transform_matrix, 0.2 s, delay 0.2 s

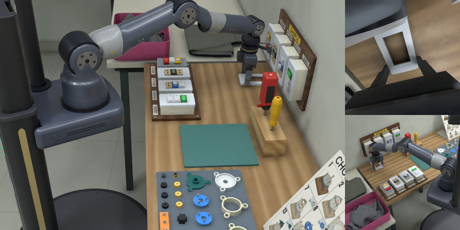R 733 19 18, -1 1 -100, -45 -89 0, 75. Base. Camera -271 -1237 943, 38 72 -58, 89 -46 2
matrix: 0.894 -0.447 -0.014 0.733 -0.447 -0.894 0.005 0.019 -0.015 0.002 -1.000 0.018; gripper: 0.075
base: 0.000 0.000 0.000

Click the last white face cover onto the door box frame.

matrix: 0.898 -0.439 -0.011 0.662 -0.439 -0.898 0.005 0.073 -0.012 0.000 -1.000 0.083; gripper: 0.065
base: 0.000 0.000 -0.001
